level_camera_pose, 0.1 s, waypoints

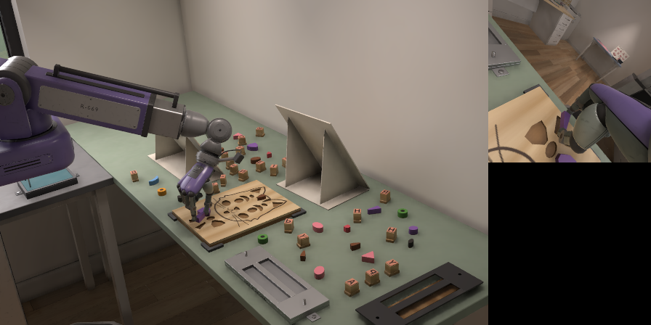R -200 828 1490, -2 100 0, -70 -1 -72, 11, tips 15 25 121, 15 68 123, 7 32 70, -8 29 64, -17 31 57. Base. Camera 883, -4 42 91, 100 9 0
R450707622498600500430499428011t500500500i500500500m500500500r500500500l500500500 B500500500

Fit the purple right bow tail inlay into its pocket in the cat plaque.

R450710623497600501430499429000t501512497i501488498r500499500l501500501
